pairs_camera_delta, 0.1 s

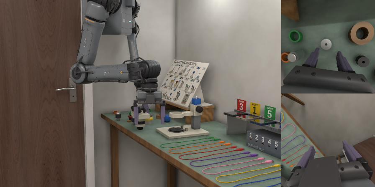R 35 110 1409, 0 99 16, -100 1 -7, 94. L 39 114 2363, 22 93 30, 17 26 -95, 57. Base. Camera 528, 0 -99 -16

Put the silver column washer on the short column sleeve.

R: position x=+0 y=+0 z=+0 | L: position x=+1 y=-1 z=+1 rotation rx=-4.0 ry=+2.8 rz=+8.0 | base forward=+0 left=+0 turn_left=+0.0
